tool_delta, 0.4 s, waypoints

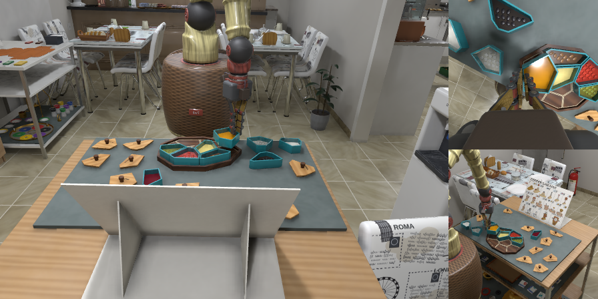R 53 496 1046, -1 100 0, -80 0 -60, 3. Base. Camera 599, 1 48 87, 100 -3 0

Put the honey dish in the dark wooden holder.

R500502523500500500497 B501500500
